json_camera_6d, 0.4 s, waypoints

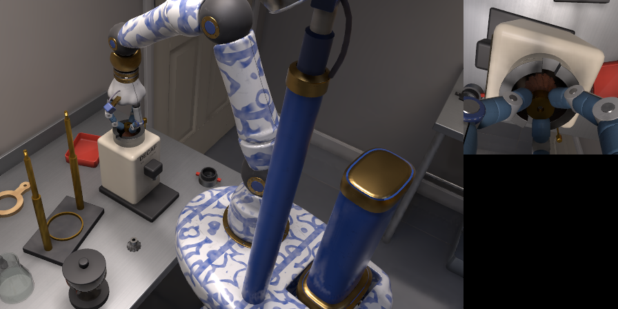R -271 -78 1268, -11 73 67, -67 -55 49, 19, tips 0 -17 146, 15 8 146, -16 10 145. Base. Camera 1073, 11 -74 -67
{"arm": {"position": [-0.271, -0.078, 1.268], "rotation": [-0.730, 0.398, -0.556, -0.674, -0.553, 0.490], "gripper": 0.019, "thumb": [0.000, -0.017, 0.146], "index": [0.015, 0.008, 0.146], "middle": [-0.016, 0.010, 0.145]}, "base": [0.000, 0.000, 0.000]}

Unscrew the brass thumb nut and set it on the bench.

{"arm": {"position": [-0.271, -0.079, 1.268], "rotation": [0.078, 0.682, -0.727, -0.991, -0.028, -0.133], "gripper": 0.005, "thumb": [0.000, -0.004, 0.140], "index": [0.000, -0.003, 0.136], "middle": [-0.002, 0.001, 0.138]}, "base": [0.000, 0.000, 0.000]}
